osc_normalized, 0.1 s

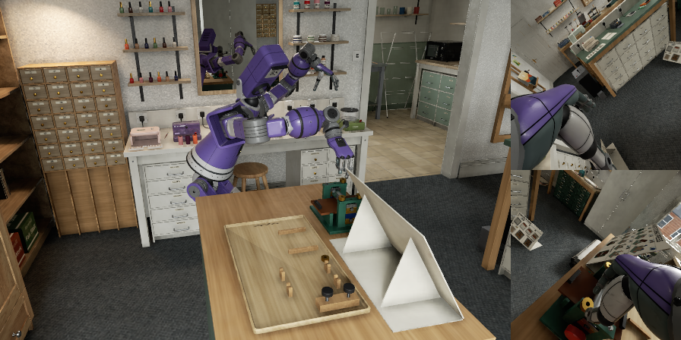R 580 -343 1018, -1 1 -100, 63 -78 -1, 15, tips 15 26 124, 15 68 126, 6 44 72, -10 41 65. L 402 380 1205, 0 0 -100, -94 -34 0, 96, tips 15 12 123, 21 -106 124, 4 -106 125, -13 -107 122. Base. Camera 679 -1718 1580, -29 88 -37, 95 30 -2

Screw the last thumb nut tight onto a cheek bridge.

[-0.001, -0.002, 0.005, 0.000, 0.000, 0.000, 0.69, 0.000, 0.000, 0.000, 0.000, 0.000, 0.000, 0.000, 0.000, 0.000, 0.000, 0.000, 0.000, 0.000, 0.000, 0.000, 0.000, 0.000, 0.000, -1.00, 0.000, 0.000, 0.000, 0.000, 0.000, 0.000, 0.000, 0.000, 0.000, 0.000, 0.000, 0.000, 0.000, 0.000, 0.000]
